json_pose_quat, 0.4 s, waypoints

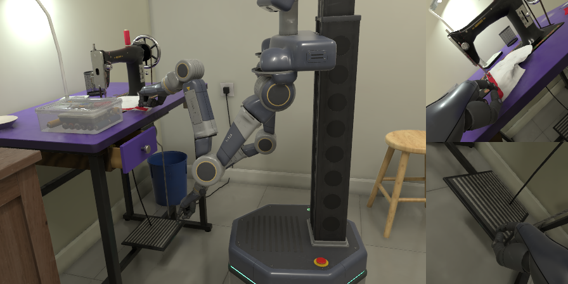R 450 -221 171, -11 -1 -99, 99 10 -11, 0, tips 33 78 95, 29 110 121, 5 40 64, -10 38 58, -22 38 54. L 488 98 758, 33 -14 -93, -85 38 -36, 0, tips 33 -78 95, 29 -109 121, 5 -40 64, -10 -37 59, -22 -37 54. Base. Camera 107 1309 1067, 14 -94 -32, -99 -13 -5
{"right": {"position": [0.450, -0.221, 0.171], "rotation": [0.037, -0.668, -0.742, 0.040], "gripper": 0.000, "thumb": [0.033, 0.078, 0.095], "index": [0.029, 0.110, 0.121], "middle": [0.005, 0.040, 0.064], "ring": [-0.010, 0.038, 0.058], "little": [-0.022, 0.038, 0.054]}, "left": {"position": [0.488, 0.098, 0.758], "rotation": [0.102, -0.534, 0.825, -0.153], "gripper": 0.000, "thumb": [0.033, -0.078, 0.095], "index": [0.029, -0.109, 0.121], "middle": [0.005, -0.040, 0.064], "ring": [-0.010, -0.037, 0.059], "little": [-0.022, -0.037, 0.054]}, "base": [0.000, 0.000, 0.000]}

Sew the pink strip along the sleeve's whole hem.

{"right": {"position": [0.451, -0.221, 0.171], "thumb": [0.033, 0.078, 0.094]}, "left": {"position": [0.471, 0.103, 0.747], "rotation": [0.101, -0.529, 0.829, -0.153], "thumb": [0.034, -0.079, 0.095], "index": [0.029, -0.109, 0.122], "ring": [-0.010, -0.038, 0.059], "little": [-0.022, -0.037, 0.055]}}
